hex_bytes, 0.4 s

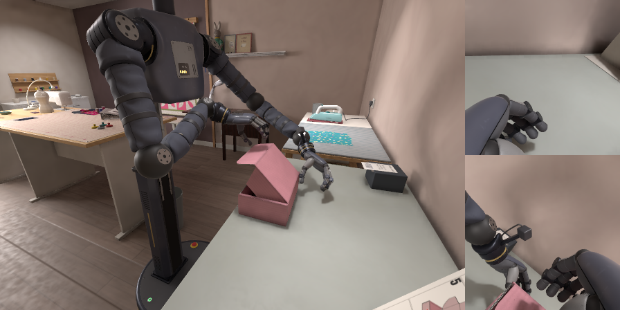R 91 241 771, 50 87 -4, 85 -50 -16, 50, tips 15 14 124, 21 79 125, 4 80 125, -12 80 121, -27 82 110. L 293 393 694, -43 66 -62, -82 0 57, 60, tips 15 -9 124, 21 -84 126, 5 -84 125, -13 -85 122, -28 -87 109. Base. Camera 1316, 0 37 93, 100 1 0

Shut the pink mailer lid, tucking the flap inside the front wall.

7B68E687D8C883182378D80080080080080080080080080080080080080080080080080080080080080060B800800800800800800800800800800800800800800800800800800
